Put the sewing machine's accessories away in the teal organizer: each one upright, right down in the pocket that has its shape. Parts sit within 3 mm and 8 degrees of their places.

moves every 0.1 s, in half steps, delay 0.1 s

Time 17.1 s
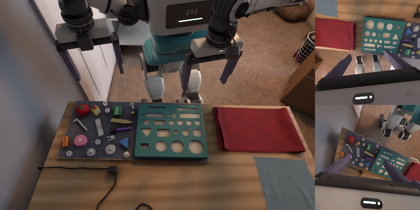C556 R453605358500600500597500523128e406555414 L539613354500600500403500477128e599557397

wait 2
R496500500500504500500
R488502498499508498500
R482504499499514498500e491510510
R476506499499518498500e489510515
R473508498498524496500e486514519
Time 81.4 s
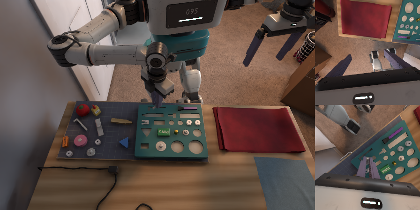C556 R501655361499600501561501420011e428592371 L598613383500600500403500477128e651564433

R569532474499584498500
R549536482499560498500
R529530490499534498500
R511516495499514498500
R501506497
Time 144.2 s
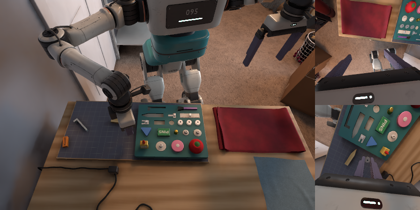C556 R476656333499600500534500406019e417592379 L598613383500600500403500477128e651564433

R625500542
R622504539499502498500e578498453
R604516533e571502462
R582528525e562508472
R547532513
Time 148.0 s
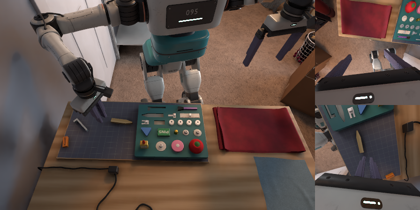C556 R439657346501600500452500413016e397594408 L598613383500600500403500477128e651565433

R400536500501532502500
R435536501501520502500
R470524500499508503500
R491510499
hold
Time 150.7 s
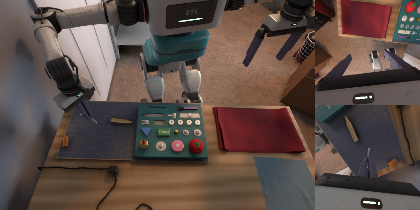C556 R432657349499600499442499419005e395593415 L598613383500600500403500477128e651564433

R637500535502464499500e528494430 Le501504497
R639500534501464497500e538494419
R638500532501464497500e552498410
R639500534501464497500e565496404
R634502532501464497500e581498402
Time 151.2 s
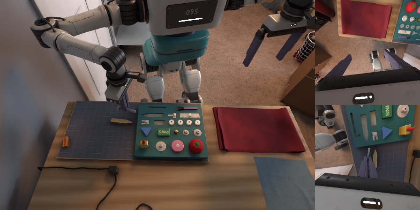C556 R470656359499600500473500404005e404593394 L599613383500600500403500477128e651565433

R615514527501470497500e579502418
R591526521501476497500e566508440
R553530513499486498500e540510466
R519526503
R504516500
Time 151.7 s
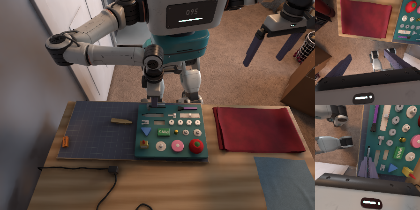C556 R497661365499600500498500400005e423594374 L599614383500600500403500477128e651565433

hold
hold
hold
R497500499500498500500
R497502499
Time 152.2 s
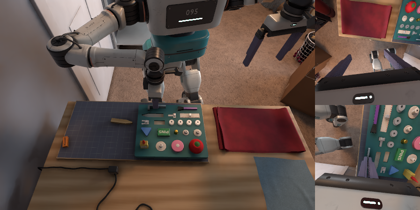C556 R498663365500600500498500400005e423594374 L598613383500600500403500477128e651565433

R500508500
R500514500
R500510500
hold
hold
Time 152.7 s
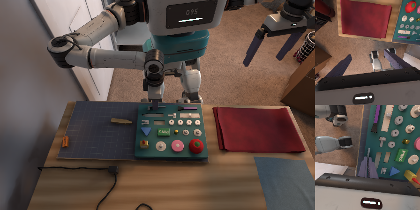C556 R497665365500600500499500400005e423595374 L598613383500600500403500477128e651565433

R500500500500500500510
R500500500500500500507
hold
hold
R500490500
R497474499
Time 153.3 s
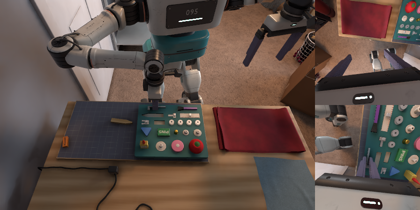C556 R497665365500600500499500400012e423595374 L598613383500600500403500477128e651565433

R479464491500508500516
R450464477500522500500
R418472464502534499500
R395486454500542500500
R382498449500548500500
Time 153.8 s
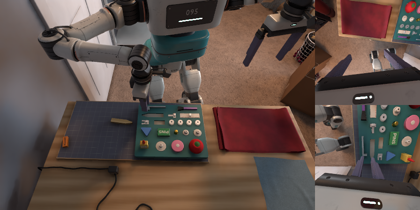C556 R484657359500600500480500402028e415593381 L599613383500600500403500477128e651565433

R377502447501550502500
R377500447501550502500
R379500448499550503500
R379500448499550503500
R378500446498550501500
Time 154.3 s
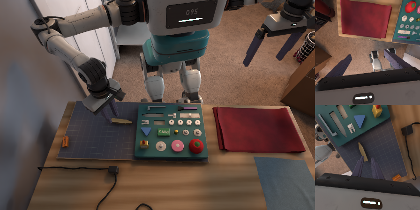C556 R450657345500600500437501423028e401594400 L598613383500600500403500477128e651565433

R378500446498550501500
R378502446501550502500
R381512447501548502500e502494495 Le500500500
R388526449499546503500
R409532457497538503500
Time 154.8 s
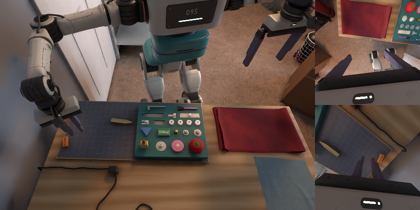C556 R417658331501600501408502460028e399593403 L598613383500600500403500477128e651565433

R441536472499524503500
R472526484499512503500
R493512492
hold
hold
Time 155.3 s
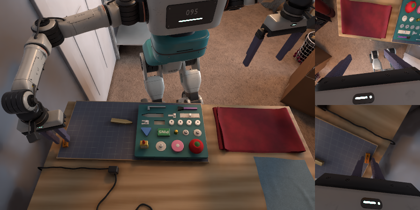C556 R405665325500600501403500476028e401594400 L598613383500600500403500477128e651565433

R500500500
R501504502
R501512502
R501518502
R500520500
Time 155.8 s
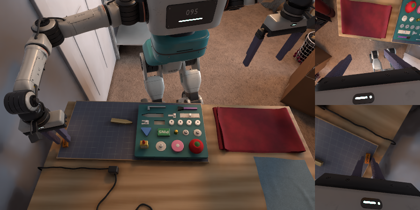C556 R405666326500600500403500476028e401594400 L598613383500600500403500477128e651565433

R502514499
hold
hold
R500500500500498500483
hold
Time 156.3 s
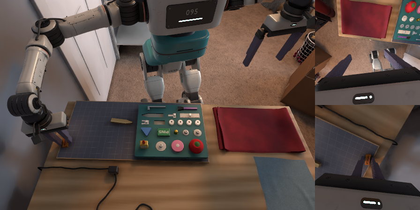C556 R406669326500600500403500476028e401595400 L598613383500600500403500477128e651565433

hold
hold
hold
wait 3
R500478500
R508456503500498500500
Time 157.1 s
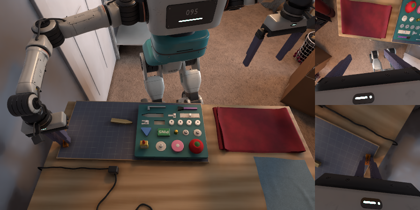C556 R406669326500600500403500475017e401595400 L598613383500600500403500477128e651565433

R538446508500486500500
R569450515500474500500
R599464520500462500500
R618482525502454499500
R625494526502450499500
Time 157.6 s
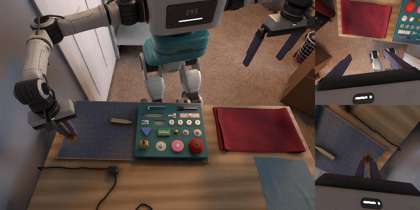C556 R420657328499600499409499458017e400593401 L598613383500600500403500477128e651565433

R628500528501450497500
R629502529501450497500e522494463 Le500500500
R628500528502450499500
R628500528502450499500
R628502528501450497500
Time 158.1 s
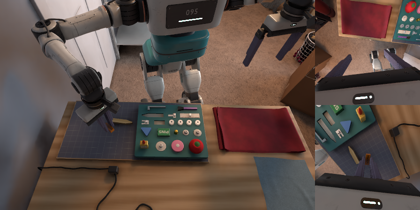C556 R455656336499600500439499420017e405592392 L598613383500600500403500477128e651565433

R628500528499450498500
R625500526499452498500e565496437
R621500526502454499500e572494438
R611502524502456499500e574496444
R580514517499468498500e552504464
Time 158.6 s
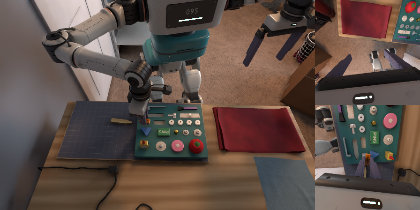C556 R490656343499600500482500402017e422592375 L598613383500600500403500477128e651565433

R545526510499482498500e528510484
R517532504e510512494
R504528498
R500516500
R498506501
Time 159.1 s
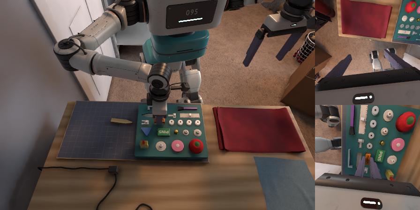C556 R502662346500600500499500400017e430594369 L599613383500600500403500477128e651565433

hold
hold
R500502500
R500504500
R500510500
R500514500
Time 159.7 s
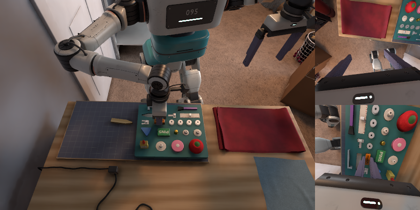C556 R501663346500600500498500400017e430595370 L598613383500600500403500477128e651565433

R500512500
hold
hold
R500502500500500500510
R500502500500500500507
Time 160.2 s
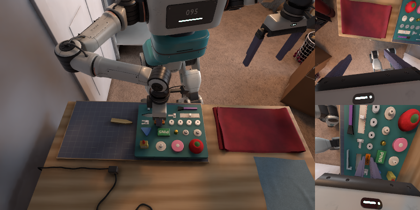C556 R501665346500600500498500400017e430595369 L598613383500600500403500477128e651565433

hold
hold
R500488500
R498470501
R477460501500502500504
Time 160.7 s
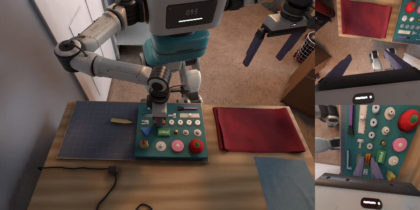C556 R501664346500600500498500400024e430595369 L598613383500600500403500477128e651565433

R443460504500504500500
R410472507500508500500
R382488507500510500500
R369508508502510499500
R372528509502512499500
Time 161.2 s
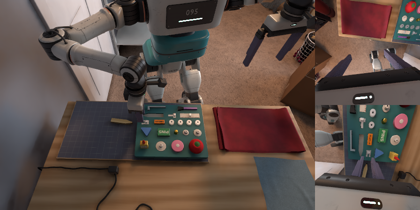C556 R479657347500600500492500400028e415593381 L598613383500600500403500477128e651565433

R397538508501510502500
R435538505
R468526502501502502500
R487512501
hold
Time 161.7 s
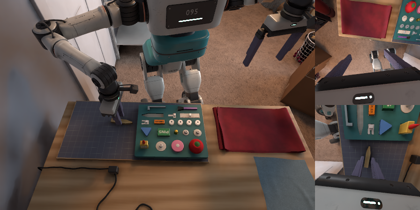C556 R459665349500600500486500401028e402595397 L599613383500600500403500477128e651565433

hold
hold
R502508499
R501516497
R501518497
R500514500
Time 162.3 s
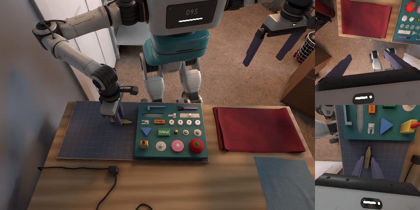C556 R459667349500600500486500401028e402596397 L598613383500600500403500477128e651565433

R500508500
R500504500
hold
R500500500500500500483
hold
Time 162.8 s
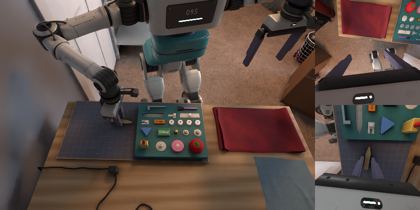C556 R459669349500600500486500401028e402596397 L598613383500600500403500477128e651565433

hold
hold
hold
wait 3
R500476500500502500500
R503454501500506500500
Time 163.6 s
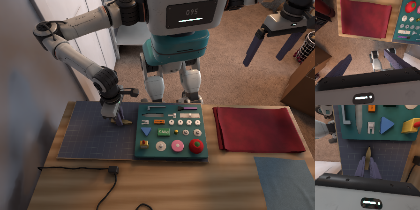C556 R459669349500600500486500401017e402596397 L598613383500600500403500477128e651565433

R512446502500526500500e502482495 Le499500498
R520448502500548500500
R528464506500568500500
R535482507500582500500
R537492506500588500500
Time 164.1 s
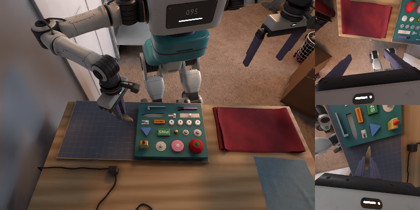C556 R463656349500600500453500411017e404593395 L599613383500600500403500477128e651565433

R537498506500590500500
R535500507499590498500
R535500505499588498500e518494480
R537500506502588499500e522492474
R537500506502590499500e524498473
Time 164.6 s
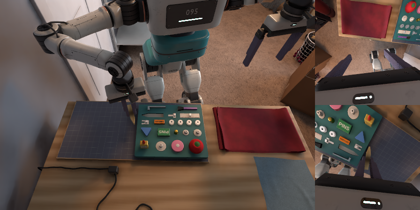C556 R473655351500600500403500476017e408592389 L598613383500600500403500477128e651565433

R537502506500590500500e522500476
R537500506499590498500e521496478
R537498506499590498500e523498478
R535500505500590500500e523494478
R535502505500590500500
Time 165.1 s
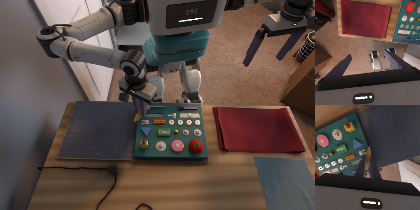C556 R484655353500600500418500557017e414592382 L599613383500600500403500477128e651565433

R537504506500590500500
R535516507502586499500
R532530504502580499500
R523534504500558500500
R514530503499532498500
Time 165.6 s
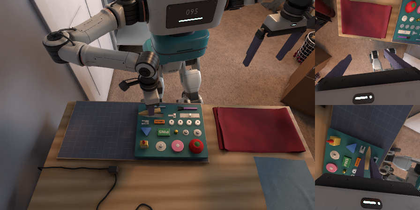C556 R493659355500600501486499599017e421592376 L598613383500600500403500477128e651565433

R505516502499514498500
hold
R500500500
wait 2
R500502500
R502504499
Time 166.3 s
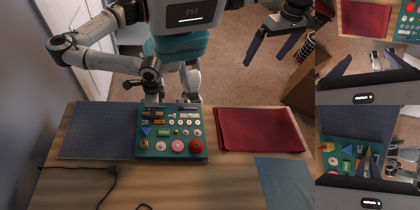C556 R495663355500600500501500600017e422594375 L598613383500600500403500477128e651565433

R502510499
R500514500
hold
hold
hold
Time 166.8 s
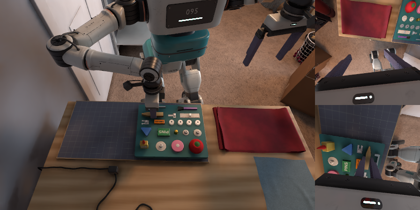C556 R495664355500600500501500600017e423595375 L599613383500600500403500477128e651565433

R499508503
R499506503
R499504503
R500504504
R497504503
hold
R497500499
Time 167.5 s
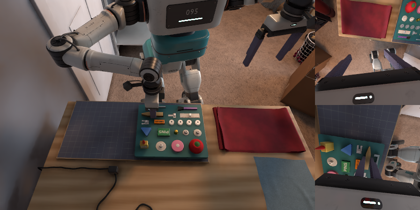C556 R495664355500600500501500600017e422595375 L599613383500600500403500477128e651565433

R498500496
R500500496
R501500497
R504500498
hold
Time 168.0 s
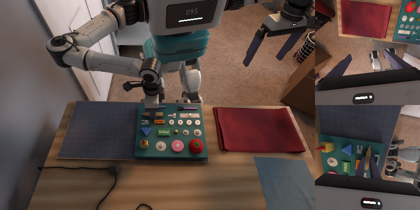C556 R495664355500600500501500600017e422595375 L598613383500600500403500477128e651565433

R503500501
R502500504
R500500504
R497500503
R497502499
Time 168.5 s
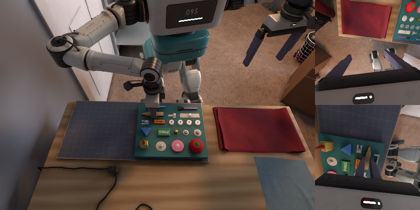C556 R495664355500600500501500600017e423595374 L598613383500600500403500477128e651565433

hold
R499504498
R500506500
hold
hold
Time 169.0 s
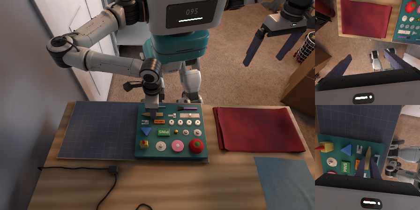C556 R495665355500600500501500600017e422595375 L598613383500600500403500477128e651565433

hold
R500502500500500500510
R500498500500500500507
R500486500
R502470499
R507456497e508476494 Le501500502
R515446494500500500540e515472489
R529442486501500502540e531472481
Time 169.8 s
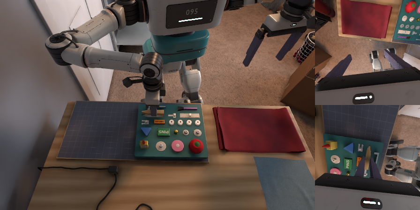C556 R496658355500600500501500600017e423592374 L598613383500600500403500477128e651565433

R544442480501500502540 Le498502501
R553444476500500500540
R551446477499500498540
R534464484500500500540
R520476490500500500540
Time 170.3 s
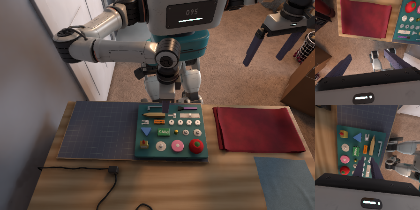C556 R508642349500600500501500600024e435584368 L598613383500600500403500477128e651565433

R509488496500500500540
R502496499498500501540
R500500500498500501526
hold
hold
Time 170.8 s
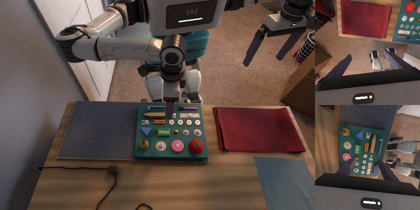C556 R510640348499600500501500600090e438583367 L598613383500600500403500477128e651565433

hold
R485520506500500500460
R467544514500500500460
R446564522501502497460
R438574528
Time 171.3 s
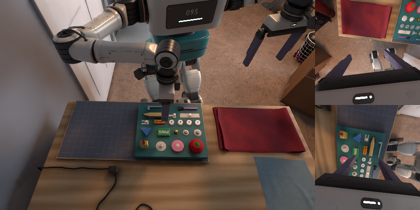C556 R505647350500600500501500600090e434585368 L599613383500600500403500477128e651565433

R456568520500500500460
R481550508501500502460
R496526502501500502473
R500508500
hold
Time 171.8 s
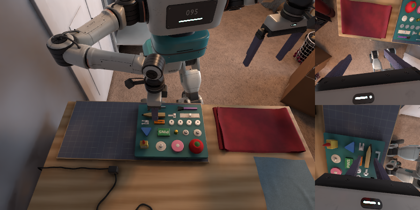C556 R497660354500600500502500600042e425592373 L599613383500600500403500477128e651565433

hold
hold
hold
R501508502
R501516502
R501518502
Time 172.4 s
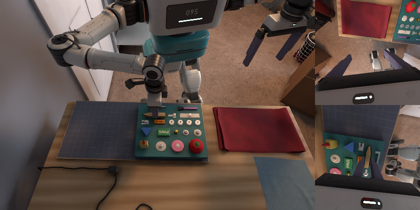C556 R497661354500600500502500600023e425592373 L598613383500600500403500477128e651565433

R503514501
R502508499
hold
hold
R498500501500498500488
hold
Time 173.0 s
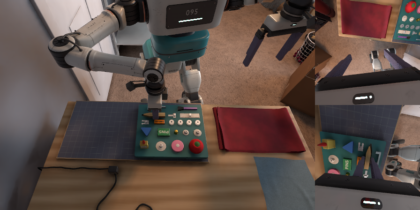C556 R498664354500600500502500600023e425594373 L598613383500600500403500477128e651565433

hold
hold
hold
hold
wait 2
R500492500
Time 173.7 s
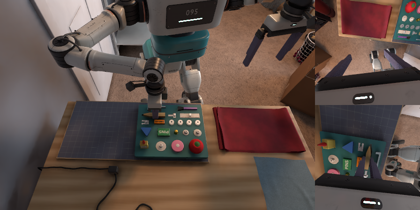C556 R497664354500600500501500600017e425594373 L598613383500600500403500477128e651565433

R498484501
R494488502
R490496502
R490504502
R493510503
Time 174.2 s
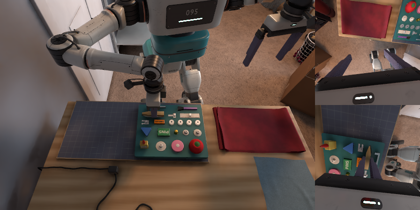C556 R496662355500600500501500600017e424593374 L598613383500600500403500477128e651565433

R496508502500502500500
hold
hold
R501502502
R501504502500498500500
R501510502
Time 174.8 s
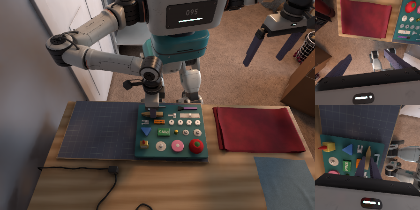C556 R495663355500600500502500600017e423594374 L598613383500600500403500477128e651565433

R500514500
R500510500
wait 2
R500502500500500500510
R500502500500500500507
hold
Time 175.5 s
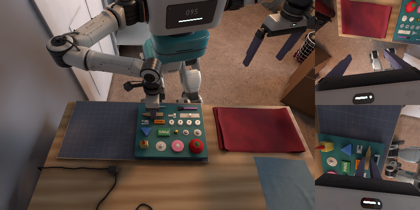C556 R495665355500600500501500600017e423594374 L598613383500600500403500477128e651565433

hold
hold
hold
R500490500
R500476500
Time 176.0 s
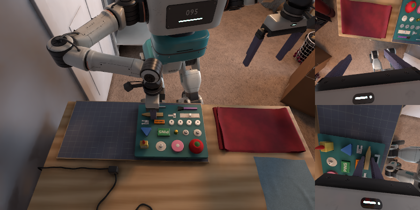C556 R495665355500600500501500600024e423595374 L598613383500600500403500477128e651565433

R504462498
R509452496
R521444489500500500540
R538440482500500500540
R549442478500500500540
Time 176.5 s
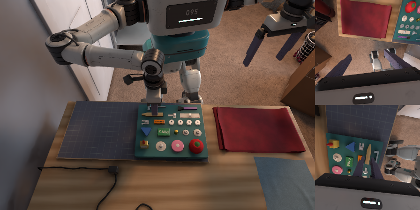C556 R498654354500600500501500600024e425591373 L598613383500600500403500477128e651565433

R553448476500500500540
R544458482500500500540
R528468489500500500540
R512482493500500500528
R506494498
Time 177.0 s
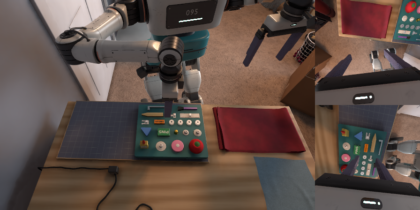C556 R509641349500600500501500600064e437585367 L599613383500600500403500477128e651565433

hold
R500500500
hold
hold
hold
